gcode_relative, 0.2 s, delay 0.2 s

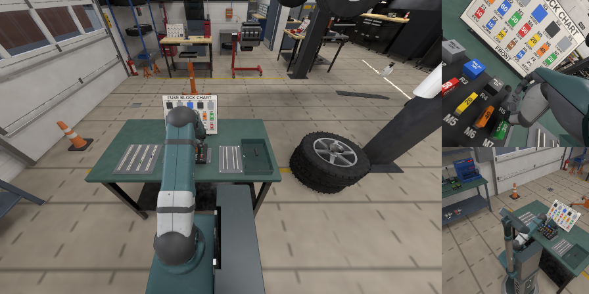R 77 -645 71, 0 -1 -100, 0 -100 1, 12, tips 17 26 107, 18 65 106, 6 40 64. Base. Head -90 47. Camera -61 97 817, 0 -69 -73, -100 0 0

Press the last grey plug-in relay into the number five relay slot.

G91 G1 X0.0 Y0.0 Z0.0 A0.0 B0.0 C0.0 S0.0
